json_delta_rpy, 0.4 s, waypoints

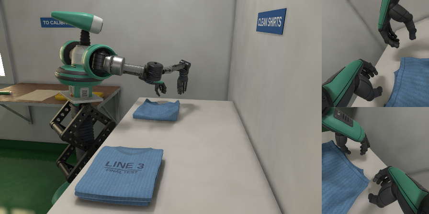R 618 -233 116, -12 -15 -98, 56 81 -19, 37, tips 15 23 124, 21 74 125, 4 75 126, -13 75 121, -28 77 109. L 560 -88 85, 26 -1 -97, -97 -5 -26, 37, tips 15 -23 124, 21 -74 125, 4 -75 125, -13 -75 122, -28 -77 109. Base. Camera -531 -1499 589, 58 75 -32, 79 -61 0

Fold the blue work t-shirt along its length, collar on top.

{"right": {"position": {"x": 10.1, "y": 27.6, "z": -22.3}, "rotation": {"roll": -4.6, "pitch": 7.1, "yaw": -3.1}, "grip": 0.41, "thumb": {"thumb_x": -0.6, "thumb_y": -2.6, "thumb_z": 0.4}, "index": {"index_x": 0.0, "index_y": -0.1, "index_z": 0.0}, "middle": {"middle_x": 0.0, "middle_y": -0.6, "middle_z": 0.0}, "ring": {"ring_x": 0.0, "ring_y": -0.4, "ring_z": 0.0}, "little": {"little_x": 0.1, "little_y": -0.1, "little_z": 0.0}}, "left": {"position": {"x": -40.1, "y": 31.0, "z": 8.7}, "rotation": {"roll": -7.2, "pitch": 20.2, "yaw": 15.4}, "grip": 0.41, "thumb": {"thumb_x": 0.0, "thumb_y": 3.0, "thumb_z": 0.0}, "index": {"index_x": 0.0, "index_y": -1.0, "index_z": 0.0}, "middle": {"middle_x": 0.0, "middle_y": 1.0, "middle_z": 0.0}, "ring": {"ring_x": 0.0, "ring_y": 0.3, "ring_z": 0.0}, "little": {"little_x": 0.1, "little_y": 0.2, "little_z": 0.0}}, "base": {"forward": 0.1, "left": -0.1, "turn_left": 0.0}}
